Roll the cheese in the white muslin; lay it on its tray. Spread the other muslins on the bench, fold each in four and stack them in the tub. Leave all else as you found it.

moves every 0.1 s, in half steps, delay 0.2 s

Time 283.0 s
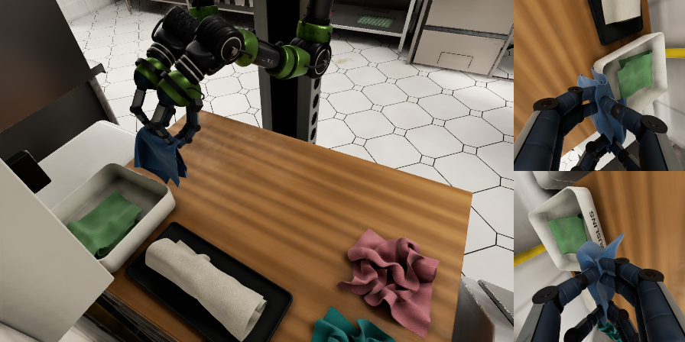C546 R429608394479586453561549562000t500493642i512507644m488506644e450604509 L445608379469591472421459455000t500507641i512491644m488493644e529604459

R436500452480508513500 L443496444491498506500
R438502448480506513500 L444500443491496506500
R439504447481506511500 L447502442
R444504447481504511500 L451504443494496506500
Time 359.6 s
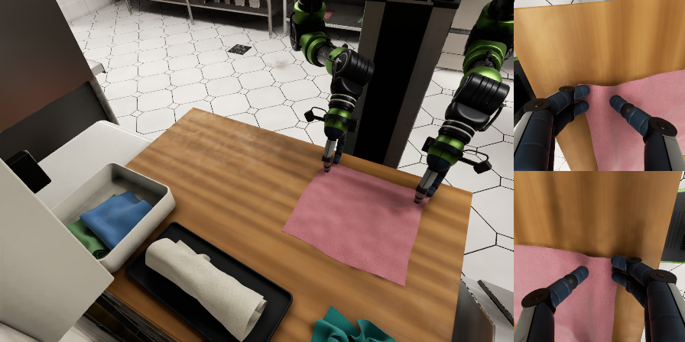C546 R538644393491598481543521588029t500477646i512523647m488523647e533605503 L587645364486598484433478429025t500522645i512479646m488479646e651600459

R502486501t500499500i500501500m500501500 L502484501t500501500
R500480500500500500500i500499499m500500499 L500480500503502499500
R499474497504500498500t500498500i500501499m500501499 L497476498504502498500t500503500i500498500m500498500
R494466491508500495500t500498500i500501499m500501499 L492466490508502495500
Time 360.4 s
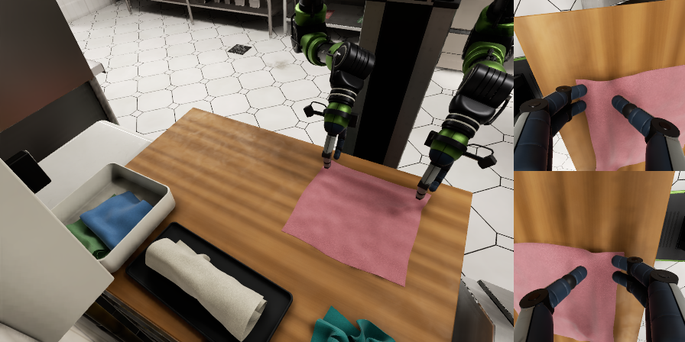C546 R537639392493599484543517589032t500475646i512524647m488524647e534606499 L586639363487598487432482428033t500525645i512476647m488476646e649602456

R452484453514510493500t500498500 L458484451509500482500t500502500i500498500m500498500
R453492451513508494500 L457492449509500487500t500501500
R457498449513506494500 L460500448510500488500
R463510450513504494500 L466510450511500490500
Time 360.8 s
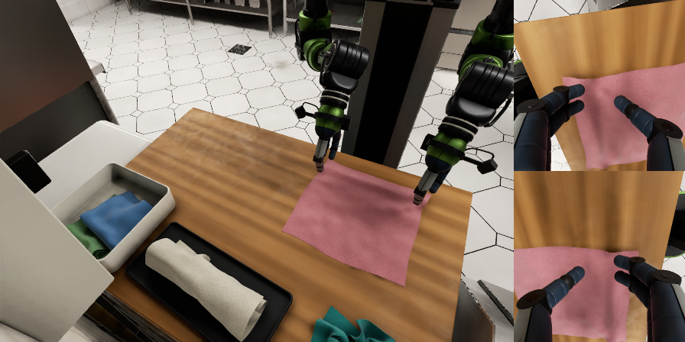C546 R531635385497600493546508588038t500472646i512527647m488527647e537607487 L581635357495600494432492428038t500528645i512473647m488473647e641606442

R470518454512502493500 L473518454510500492500
R476522463 L479520463508500495500
R484520473505500496500 L484518473
R491512485 L490512486503500499500
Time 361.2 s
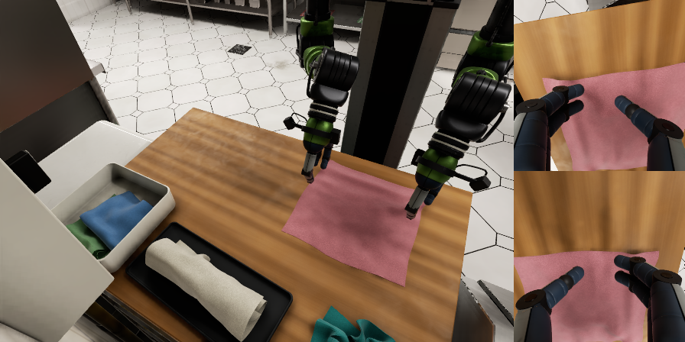C546 R525636377500600500549500587039t500471646i512527647m488527647e536607475 L576636348501600500431501427039t500529645i512472647m488472647e633607429

L496506495
hold
hold
hold
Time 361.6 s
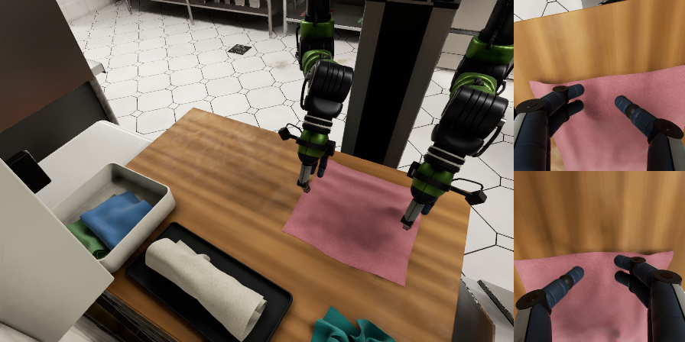C546 R523638374502600503549497587039t500471646i512527647m488527647e536606471 L574638345502600502431503427039t500529645i512472647m488472647e630607425

hold
hold
R502500501
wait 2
R506518499 L496516502
R508532498 L493532503498502499500
R508534498 L492534505
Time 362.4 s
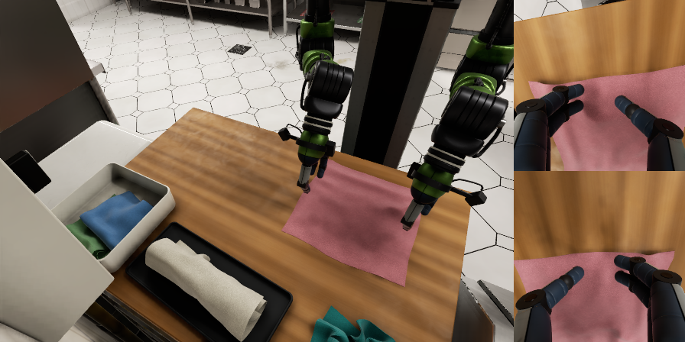C546 R523639374502600503549497587039t500471646i512527647m488527647e536606470 L574638345502600502431503427039t500529645i512472647m488472647e630607425

R506524502 L495526504
R503516502 L498516503
R502514501 L501514503
R502514501 L501514503
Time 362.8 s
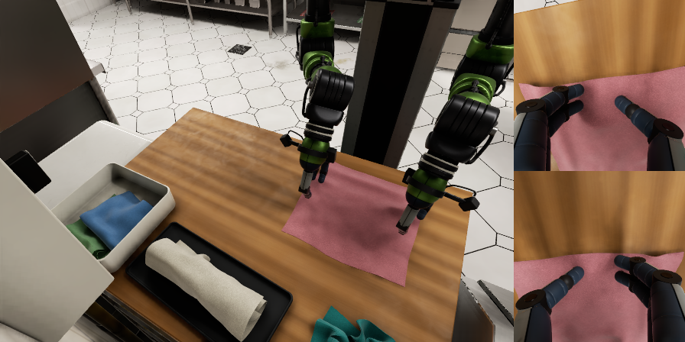C546 R524643373502600503549497587039t500471646i512527647m488527647e536606471 L573643345503600502431503428039t500529645i512472647m488472647e631607426

R500514500 L501514503
R501512503 L502512501
R501512503 L502510501
hold
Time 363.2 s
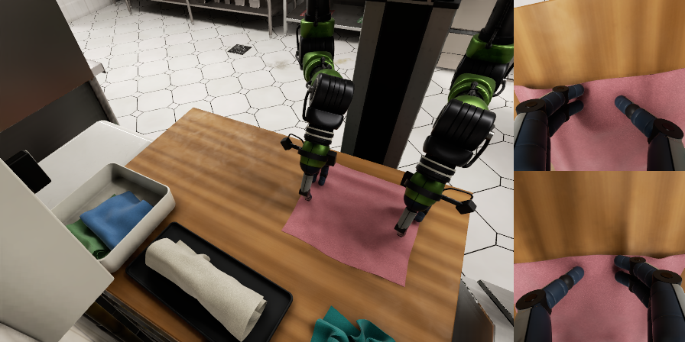C546 R525645373502600502549497587038t500472645i512527647m488527647e536606472 L573645345503600502431503428039t500529645i512472647m488472647e631607426

L502508501501500498500
hold
Ri500499500m500499500
Rt500503500i500497499m500496499 Lt500497499i500504499m500503499
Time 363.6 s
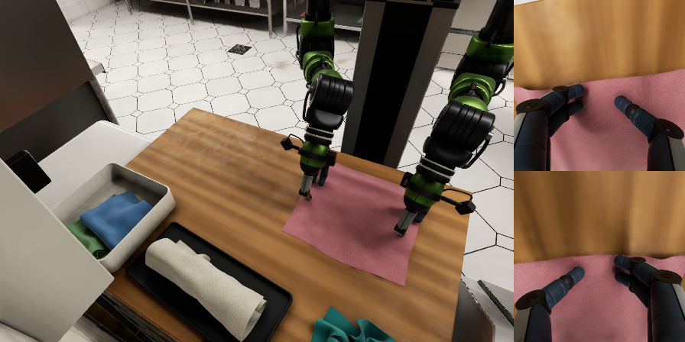C546 R524646373502600501549498587038t500472645i512527647m488527647e536606472 L573646345502600501431502428039t500528645i512472647m488472647e631607427

Rt500506499i500494499m500494499 Lt500493499i500507499m500507499
Lt500490498i500509498m500509498
Rt500507499i500495499m500495499 Lt500489497i500509498m500509498
R502508504503500499500t500507499i500494499m500494499 Lt500490497i500508498m500509498
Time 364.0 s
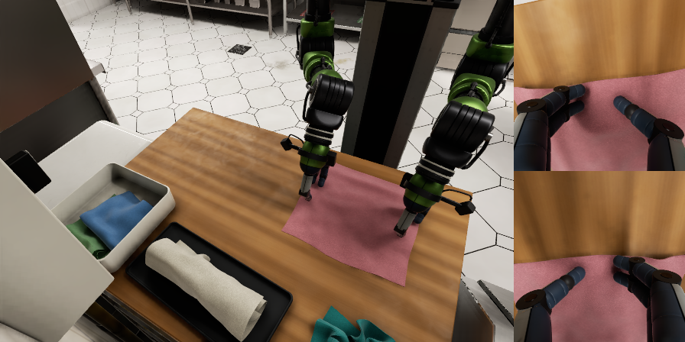C546 R524646373502600501549498587034t500474644i512525646m488524646e536606472 L573646345503600501431503428034t500526644i512475646m488475646e631607426

Rt500504499 L501502503t500496500i500504500m500505500
Rt500502500i500497500 Lt500500502i500501501m500502501
Rt500500501 Lt500503502
Rt500499502i500500501m500500501 Lt500502502i500499501m500499501
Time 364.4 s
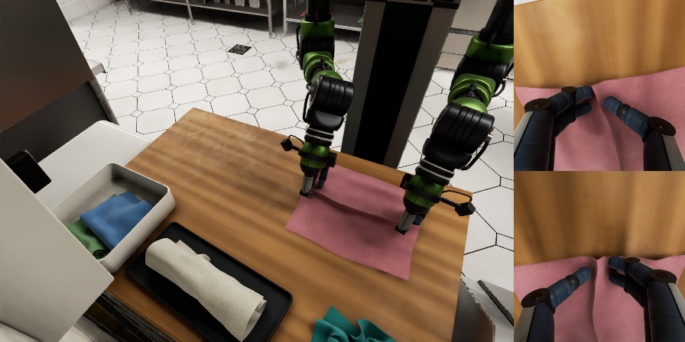C546 R525646373502600502549497587020t500481643i512519645m488518645e536606472 L573646345503600502431504428013t500514641i512484644m488484644e631607426

R500506504t500502500i500498500m500498500 Lt500502501i500499501m500499501
Rt500502500 Lt500504502i500497501m500498501
Rt500506499i500495499m500495499 Lt500505503i500497502m500497502
Rt500506499i500495499m500495499 Lt500506503i500496502m500496502
Ri500495499m500495499 Lt500506503
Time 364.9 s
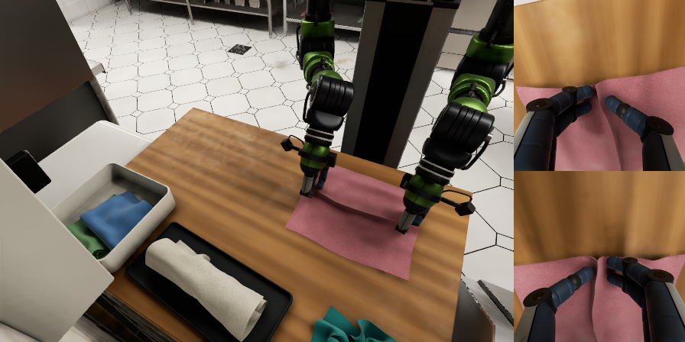C546 R525646373502600502549497587016t500484643i512517645m488516645e536606472 L573646345503600502431504428015t500516643i512483645m488484645e631607426

Rt500501500i500498500m500498500 Lt500507502
Rt500498501i500500501m500500501 Lt500507502i500497501m500497501
Rt500497502i500502502m500502501 Lt500507502
Rt500496503 Lt500507502
Ri500503502m500503502 Lt500507502m500498501
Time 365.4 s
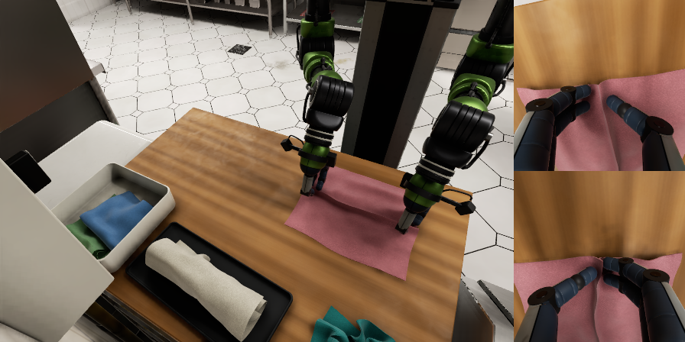C546 R525646373502600502549497587007t500488643i512512644m488512645e536606472 L573646345503600502431503428021t500518645i512481647m488481647e631607426

Rt500496502 Lt500507502
Ri500502501m500501501 Lt500507502
Ri500502501
Rt500496502 Lt500503501i500502500m500502500
Lt500497499i500504499m500504499
Rt500495502i500503501m500503501 Lt500491497i500508497m500507497
Ri500504501m500504501 Lt500487495i500510496m500510496
Rt500494502 Lt500490497i500507498m500507498
R501506503t500493502i500504501m500504501 Lt500496499
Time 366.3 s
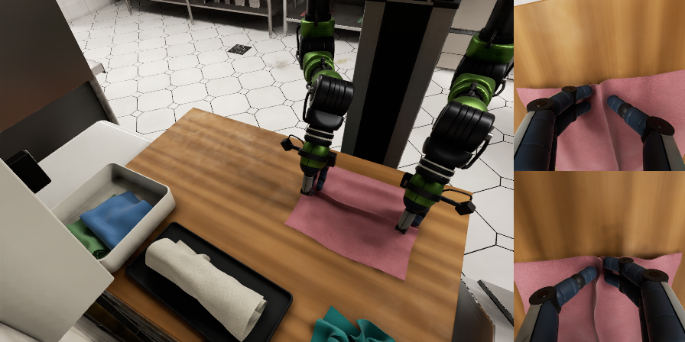C546 R525646373502600502549497587008t500488643i512513645m488513646e536606472 L573646345503600502431503428016t500517644i512484646m488484646e631607426

Rt500496502i500502501m500501501 Lt500495499i500504500m500505500
Rt500501500i500498500m500497500 Lt500496499
Rt500506498i500494499m500494498 Lm500503499
Rt500509496i500492497m500492497 Lt500499500i500502500m500502500
Rt500512495i500490496m500490496 Lt500496499i500504499m500504499
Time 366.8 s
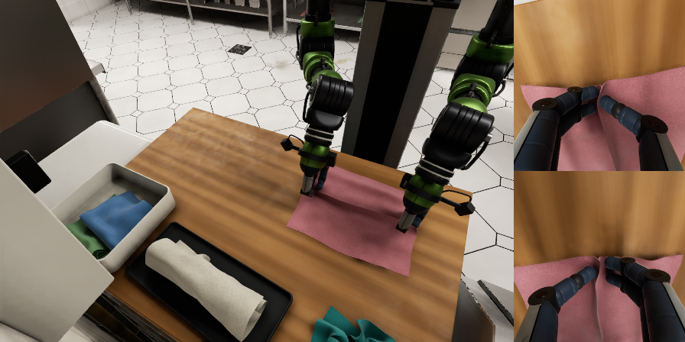C546 R525646373502600502549497587011t500486644i512515646m488515646e536606472 L573646345503600502431504428002t500509642i512490644m488490644e631607426

Rt500510496i500492497m500491497 Lt500495499m500505499
Rt500510496i500492498m500491497 Lt500494498i500506498m500506498
Rt500514493i500489496m500488495 Lt500487494i500511496m500511496
Rt500515492i500488495m500486494 Lt500485493i500512495m500512495
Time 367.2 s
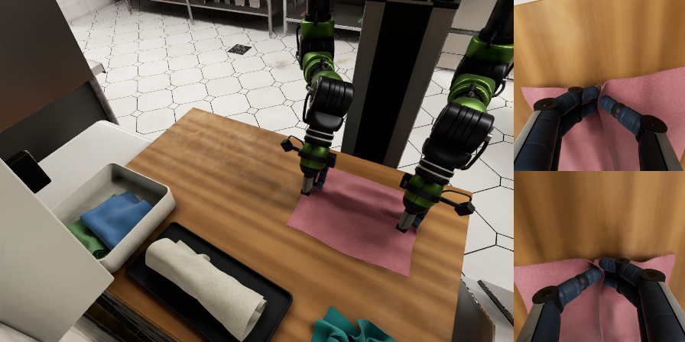C546 R525646373502600503549497587000t500494641i512508643m488508644e536606472 L573646345503600502431504428001t500509643i512491645m488491645e631607426

R501502503t500516491i500487494m500486494 Lt500481490i500515493m500515493
L502502504t500481489
Rt500517491m500486494 Li500516493m500515493
hold
hold
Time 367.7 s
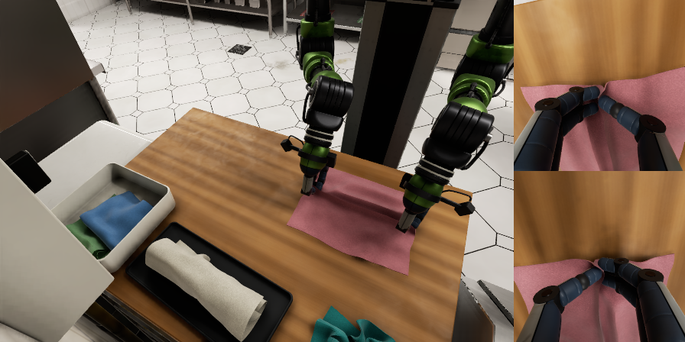C546 R525646373502600502549497587000t500494641i512507643m488507644e536606472 L573646345503600502431503428000t500507642i512492644m488493644e631607426

Ri500487494m500485493
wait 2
R501492503499502502500 L502490501499502502500
R499478502496502502500 L501478503498502503500
R499460502492504505500i500486494 L498458503497506505500
R498442503490506508500 L495442504494510506500
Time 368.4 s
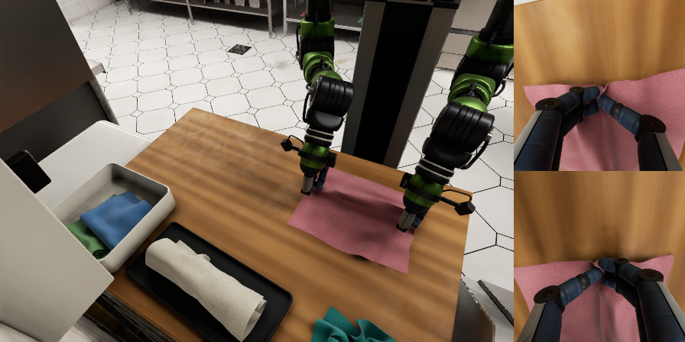C546 R525646373502600502549497587000t500495641i512507643m488507644e536606472 L573646345503600502430503428000t500507642i512492645m488493644e631607426

R498428506488508507500 L491428503493516507500
R495422508488512507500t500517490 L484422502491520506500
R490420515488514504500m500485493 L476420497491526503500
R485422519489516502500 L468422494492530502500
